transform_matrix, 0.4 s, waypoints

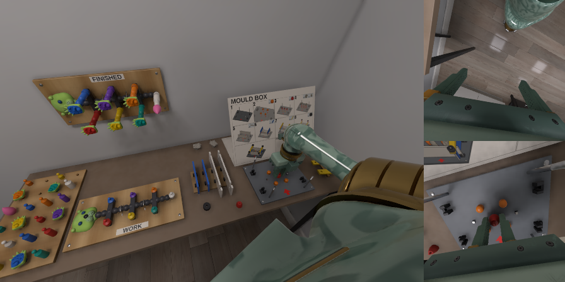R 268 -485 35, 0 1 -100, -36 -93 -1, 22. L 252 436 130, 1 -2 -100, -99 13 -2, 110. Base. Head -36 44. Camera 132 -48 580, 58 -42 -70, -59 -81 0
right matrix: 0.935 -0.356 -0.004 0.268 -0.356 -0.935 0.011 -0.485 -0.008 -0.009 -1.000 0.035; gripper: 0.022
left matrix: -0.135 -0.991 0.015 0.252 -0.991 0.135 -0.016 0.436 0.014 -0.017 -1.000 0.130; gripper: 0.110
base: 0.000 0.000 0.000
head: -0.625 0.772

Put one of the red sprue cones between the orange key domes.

right matrix: 0.935 -0.355 -0.003 0.268 -0.355 -0.935 0.010 -0.485 -0.006 -0.008 -1.000 0.023; gripper: 0.016
